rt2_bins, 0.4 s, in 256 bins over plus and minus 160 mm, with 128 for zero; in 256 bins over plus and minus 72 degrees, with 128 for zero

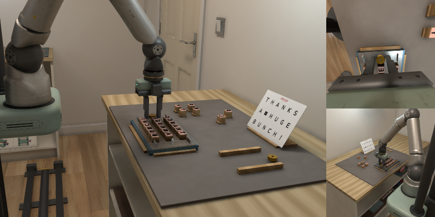R 435 -152 48, 0 0 -100, 100 3 0, 31. Base. Camera 140 -1156 411, 30 90 -31, 95 -30 3

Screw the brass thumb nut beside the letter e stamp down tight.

0 128 129 128 128 128 193 196 128 128 128
